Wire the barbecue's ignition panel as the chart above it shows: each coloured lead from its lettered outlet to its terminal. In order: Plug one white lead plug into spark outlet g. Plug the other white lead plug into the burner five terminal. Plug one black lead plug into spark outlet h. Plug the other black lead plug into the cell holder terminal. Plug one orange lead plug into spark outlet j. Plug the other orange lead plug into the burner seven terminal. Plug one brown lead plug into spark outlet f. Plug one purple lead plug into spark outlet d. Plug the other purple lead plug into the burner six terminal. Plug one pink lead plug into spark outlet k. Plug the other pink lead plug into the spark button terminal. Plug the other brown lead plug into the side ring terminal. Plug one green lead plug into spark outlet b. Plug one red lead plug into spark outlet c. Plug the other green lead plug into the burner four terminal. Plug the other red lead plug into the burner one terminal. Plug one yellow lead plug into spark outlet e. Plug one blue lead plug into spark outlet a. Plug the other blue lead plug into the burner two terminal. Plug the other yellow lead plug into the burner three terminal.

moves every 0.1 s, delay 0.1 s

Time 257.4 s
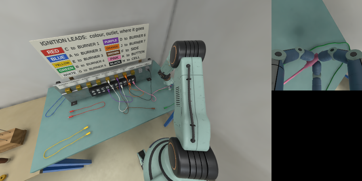C551 R586671395551585514564474428011t500486631i511506631m488507632e548549331

R501474493502499500500
R498458487504495500500
R495449482505489500500i498499499m505494496
R489446480506483500500
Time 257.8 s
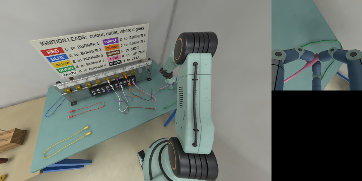C551 R585654390549584523570478432011t500486631i511506631m488507632e547535319

R484449481506479500500t500504497i497499499m506493495
R479456482506476501500t500505496i496498498m507493494
R475465483505475502500t500506496i495498497
R472474485503475502500
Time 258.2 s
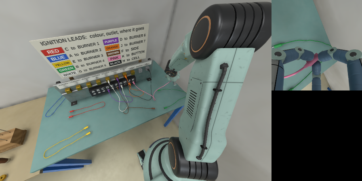C551 R576635383536581546589484458011t500485631i510506631m488506632e546518297

R470480487502474502500m508492493
R469486491501474502500
R469489495501474502500
R468494499500473502500
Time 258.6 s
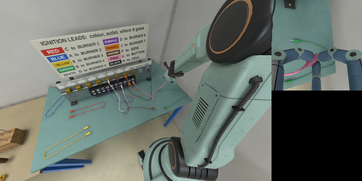C551 R562627379514581558599487495011t500485631i510506631m487506632e545512284

R467498503500473502500i496498498
R466502507499474502500
R464504511499473503500
R462507516499473503500
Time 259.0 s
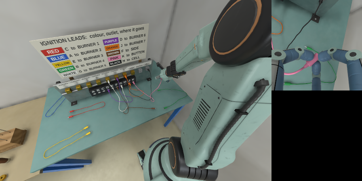C551 R546627381488581557594490534011t500485631i510506631m487506632e545513286

R461511521499474502500
R460517527498474502500
R459522532497476501500
R462525538499482501500t500507495i497498498
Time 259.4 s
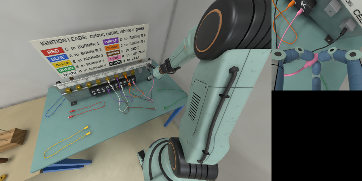C551 R528634391467582546575494566011t500485631i510506631m487506632e544520301

R466525541501489501500
R475521536502494501500
R483515528502497501500
R492507517502499501500
